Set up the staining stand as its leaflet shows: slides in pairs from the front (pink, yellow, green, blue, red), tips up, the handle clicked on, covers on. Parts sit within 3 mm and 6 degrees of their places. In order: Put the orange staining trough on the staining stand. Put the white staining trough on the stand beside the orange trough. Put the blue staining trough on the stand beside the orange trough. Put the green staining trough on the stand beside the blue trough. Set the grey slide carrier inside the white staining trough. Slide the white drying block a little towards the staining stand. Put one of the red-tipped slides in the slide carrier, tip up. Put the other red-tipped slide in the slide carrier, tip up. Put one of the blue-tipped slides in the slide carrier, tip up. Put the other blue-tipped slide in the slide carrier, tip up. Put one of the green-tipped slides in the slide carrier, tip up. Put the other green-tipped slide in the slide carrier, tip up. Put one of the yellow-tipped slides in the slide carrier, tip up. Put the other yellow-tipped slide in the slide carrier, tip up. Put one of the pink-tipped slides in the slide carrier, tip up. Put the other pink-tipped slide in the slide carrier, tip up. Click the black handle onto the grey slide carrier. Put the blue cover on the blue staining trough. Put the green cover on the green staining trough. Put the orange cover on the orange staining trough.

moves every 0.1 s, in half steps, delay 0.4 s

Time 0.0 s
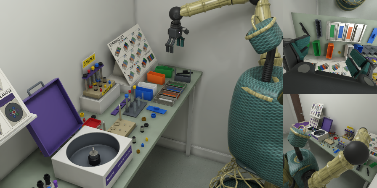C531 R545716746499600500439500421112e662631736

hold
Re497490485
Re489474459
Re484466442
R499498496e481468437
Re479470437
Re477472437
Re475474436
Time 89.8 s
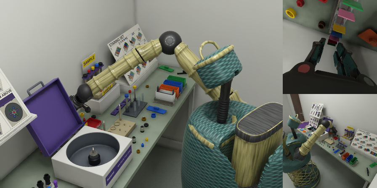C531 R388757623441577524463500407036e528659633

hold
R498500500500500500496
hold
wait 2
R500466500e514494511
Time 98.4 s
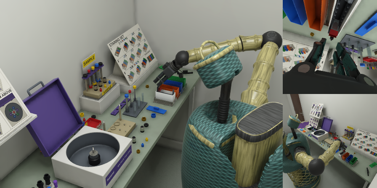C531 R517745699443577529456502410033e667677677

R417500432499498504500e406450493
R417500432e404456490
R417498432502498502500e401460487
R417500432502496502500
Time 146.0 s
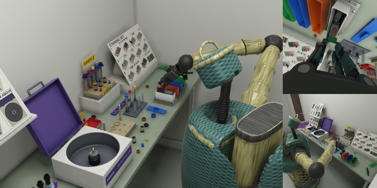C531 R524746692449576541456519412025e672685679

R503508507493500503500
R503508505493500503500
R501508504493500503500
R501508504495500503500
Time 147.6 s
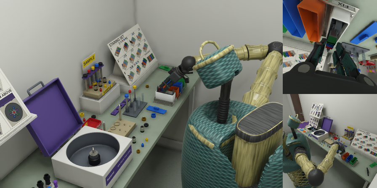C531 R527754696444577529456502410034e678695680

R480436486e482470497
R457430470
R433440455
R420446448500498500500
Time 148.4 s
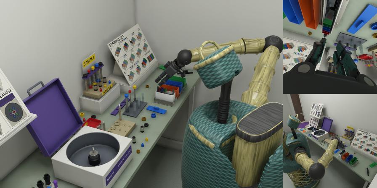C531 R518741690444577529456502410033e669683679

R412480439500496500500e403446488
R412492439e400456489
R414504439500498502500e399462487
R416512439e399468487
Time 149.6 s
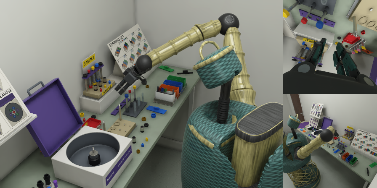C531 R461733651442577527459501409033e602650671

R421518432e408504460
R421518432500498502500e408508458
R423518431e411510455
R429520436e419514456
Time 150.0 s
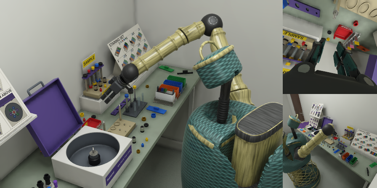C531 R443738636442577526460501408036e580649664

R436524441500498502500e426518462
R456534463e446518476
R481538484e467516490
R494522497
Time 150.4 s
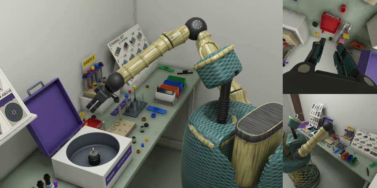C531 R425742621441577525461500408036e559650654

R500506500
hold
hold
hold
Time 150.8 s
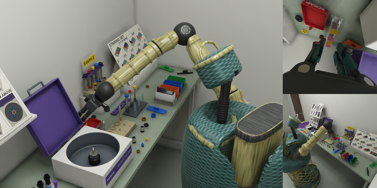C531 R415749612441577524462500408036e546654648

R502500502
R502500502
R502500502
hold
hold
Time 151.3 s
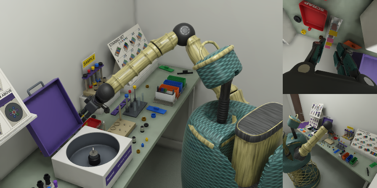C531 R415750612440576524462500407036e546655648

R500498500
hold
R500506500
R500518500
R500526500
R500528500500498498500
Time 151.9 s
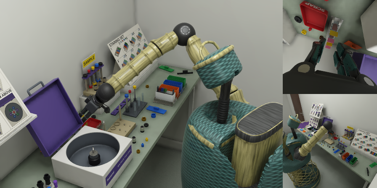C531 R415750612440576524462500407036e546655648

R502522498
hold
hold
R498498498
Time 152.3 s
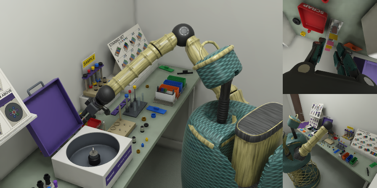C531 R415754612440577524462500407036e545655648

R498500500500500500486
R500500500
hold
hold
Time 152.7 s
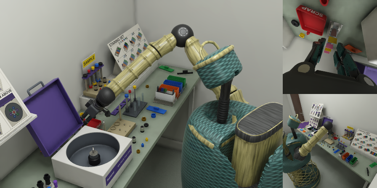C531 R415756612441577524463500407036e544656648

R500500500
R500500500500500500496
hold
hold
hold
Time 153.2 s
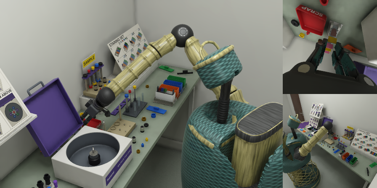C531 R415756612441577524463500407025e544656648

hold
hold
R498498498
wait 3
R500466500e514492503
R500428500e528478501
R504404501e535470498
R508398500e541468500
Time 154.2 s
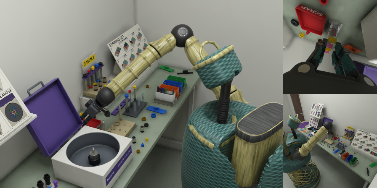C531 R415756612441577524463500407025e544656648

R532406504502500500500e554464504
R559422509e569462511
R585450514502502498500e582464517
R600480519503502496500e586472520
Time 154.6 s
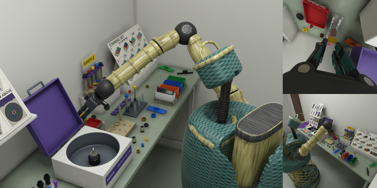C531 R415743612441577524463500407025e549652648

R604496520503502496500e589476523
R606500520503502496500e588482521
R608502520503502494500e590484521
R610504521503502494500e594488520
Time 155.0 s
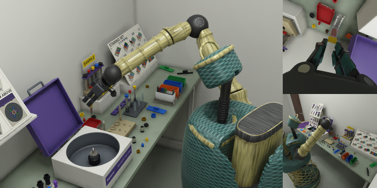C531 R428726614441576525462501407025e564644650

R608502520e594492520
R607502524503502496500e598498520
R604502532503504494500e600506521
R600502539503504494500e601514523
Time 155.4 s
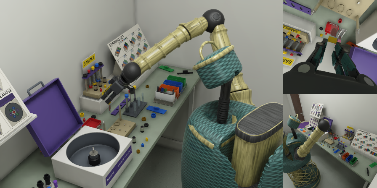C531 R451725618442577528461504408025e584639655

R599502549e607522526
R593502558503502496500e607530528
R584504571503502494500e605540528
R575504579503504494500e601548527
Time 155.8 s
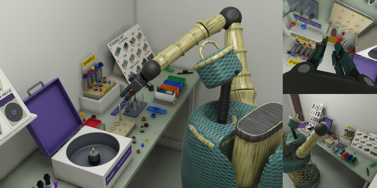C531 R475725623444577530460507408025e607639659

R565502587505504495500e594552528
R560500593e589556525
R553502597503502496500e583558524
R549502599505504497500e574558520
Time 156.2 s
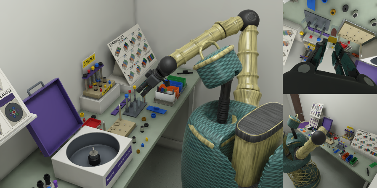C531 R493725634446578532460509409025e631646665

R546502600505504497500e568558515
R546502600505502497500e565558510
R546502600505502497500e561558509
R545506596503504496500e553556510
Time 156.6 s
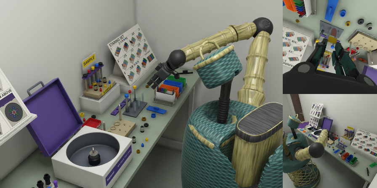C531 R508725653448578534459512410025e652659671

R537520576503504496500e537548509
R525538553
R513552531
R506556513502500498500
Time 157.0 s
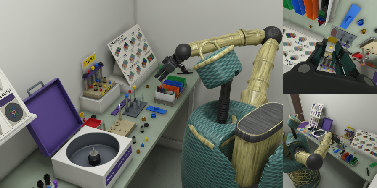C531 R520725678450578537458516411025e667672674

R501554504
R500548500
R500528498
hold
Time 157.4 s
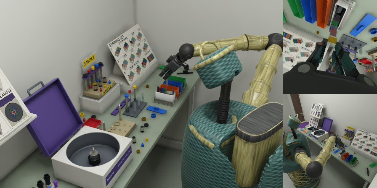C531 R526733690452579539456517412025e673682676

hold
R498500500
hold
R498504500
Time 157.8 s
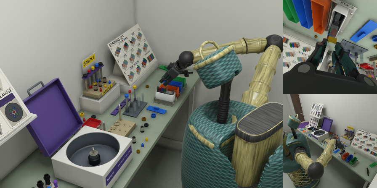C531 R526743691452579540457518412025e673684678

R500508500
R500510502500500498500e497508506
R500508502
R500508500
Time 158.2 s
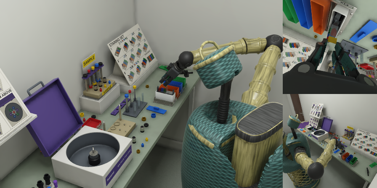C531 R526743691452579540457518412025e673684678

R500506498
R499504496
R498504498
R498504498
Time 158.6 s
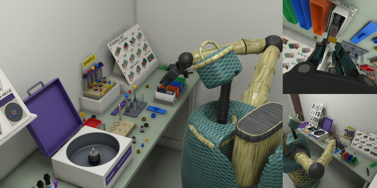C531 R526745691453579540457518412025e672685679

R502506502498500502500
R503506505493500503500
R503506507491500504500
R501504506491500504500
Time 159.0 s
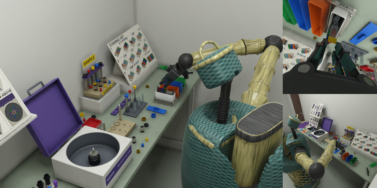C531 R526746691453579540457518412025e672685679

R501506506491500504500
R503506505491500504500
R505508507493500503500
R503508507493500503500
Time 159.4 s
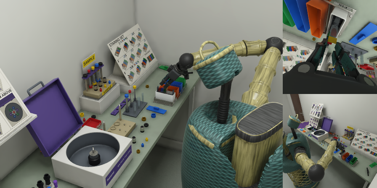C531 R527748692451580536456513411025e674688679

R501508504495500503500
R502508502495500503500
R502510502
R502510502496500501500
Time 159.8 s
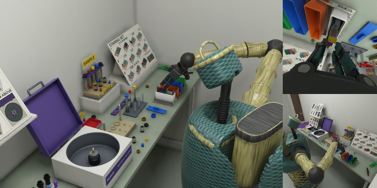C531 R528749694449580531456507410025e676692679

R500510500
R500510500
R500512500
R500510498500500500510
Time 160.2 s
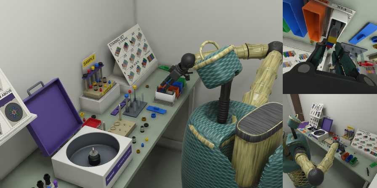C531 R528751695447580528456502410025e678694679

R500504498500500500508
hold
hold
hold
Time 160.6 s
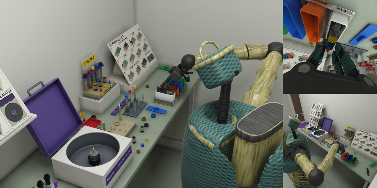C531 R528754695447581527456501410026e678695680

hold
R493468497
R479438490
R454432473e457446502
R430438460
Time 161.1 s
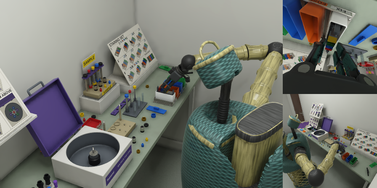C531 R528754695447580527456501410033e678696680

R419446456500498500500
R417448454
R417452454e413432496
R414458451e411442496
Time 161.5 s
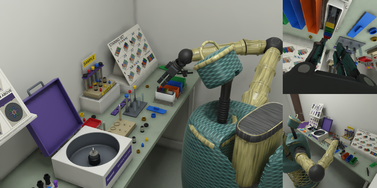C531 R521742691447580527456501410033e674688680

R410468450502498502500e406444493
R408478446e405446488
R411490445e403454488
R411504445500498502500e402464490
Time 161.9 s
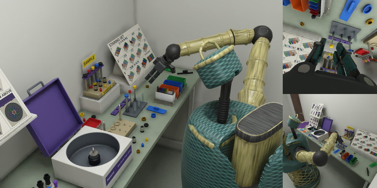C531 R503731681447581527456501410033e654671679

R413514445499496504500e400472489
R413524443e401478487
R415528445501498504500e399482485
R415532445e397488483
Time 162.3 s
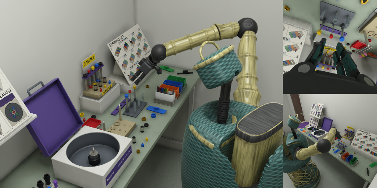C531 R483727669446580527457502410033e632659677

R417530446502498502500e400492479
R415528445502496502500e400496477
R412522447e401498473
R413520445499498504500e402502471
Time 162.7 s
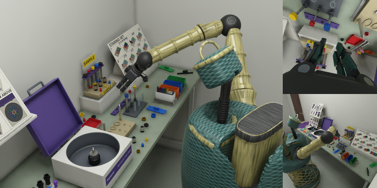C531 R463733657445579526459501409033e609653674

R413518445e406504468
R410514447e405508466
R408512446502498502500e407512462
R410510447501498504503e412514461
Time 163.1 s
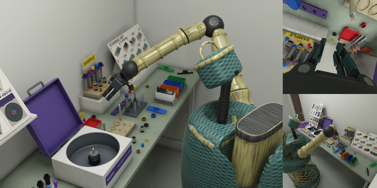C531 R444739645444579525460501408033e585652668

R410508447e414516459
R410508449502498502500e416520458
R414512449e421524457
R423516455500498502500e430526460
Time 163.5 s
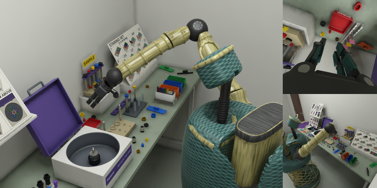C531 R423742633442578525461501408033e564654661

R450528472e451522477
R478534490e473516491
R494524499502500502500e488510498
Re500502500
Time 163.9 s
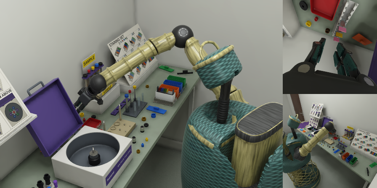C531 R404745621441577524462500407036e544658651

hold
hold
hold
R500500502
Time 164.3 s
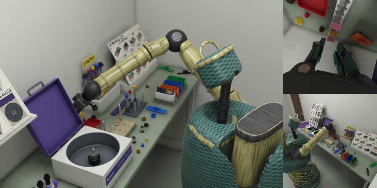C531 R399750618441577524463500407036e536663648

R499500504
hold
hold
hold
R502510500
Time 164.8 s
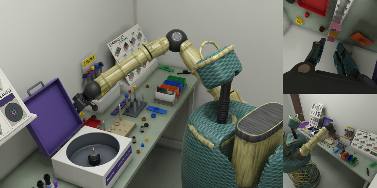C531 R399750619441577524463500407036e536662648

R502522498
R500526498
R500524498
hold
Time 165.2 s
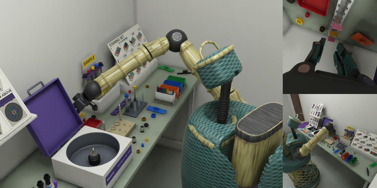C531 R399750619440577524463500407036e537663648

R500504500
hold
R500500498500500500486
hold
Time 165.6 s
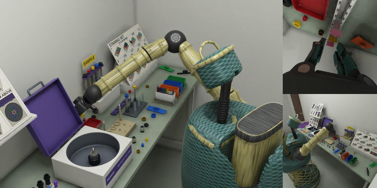C531 R399756619441577524463500407036e535664647

hold
hold
hold
R500500500500500500496
hold
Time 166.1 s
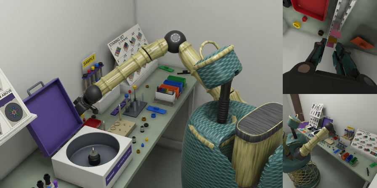C531 R399756619440577524462500407030e535664647

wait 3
R500500498
hold
hold
R500466498e509492504
R500430498e522480502
R502406500e527472499
R507402503e532470502
R535422521e552466514
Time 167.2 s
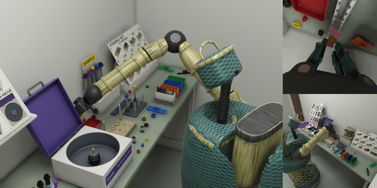C531 R399755618441577524463500407025e535664647

R567446535502502498500e570466527
R585464544e583468536
R589474545e586472539
R593480546503500496500e589478537
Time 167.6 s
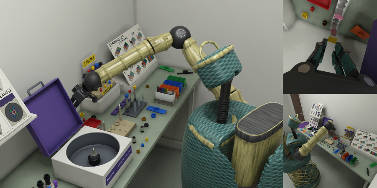C531 R401735619440577524462500407025e541658647

R595480548503502494500e591482535
R592480550e591484533
R594482550503502496500e596488532
R595484548503502496500e596492528
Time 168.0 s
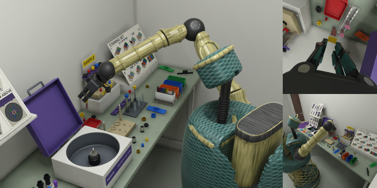C531 R417728627441576526462501408025e559651654

R595484548503502494500e595496526
R595486548505502493500e593496524
R595490546505502493500e594500520
R595492546505502495500e595504516
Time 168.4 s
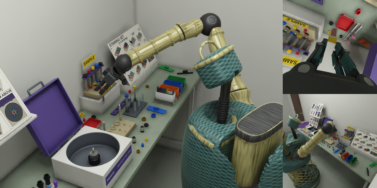C531 R441723639443577528461505408025e580647662

R595494548505504495500e595510516
R594500552505504495500e596516518
R594506554503502494500e596522518
R591510556503502496500e598530518
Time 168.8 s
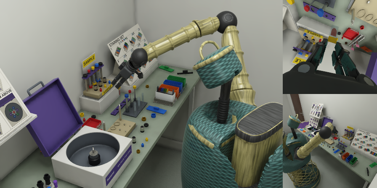C531 R462720649446578531460509409025e601647667

R591512558503502496500e598538518
R587518557e594544518
R587518557502502498500e595550514
R589518557503504496500e597556512
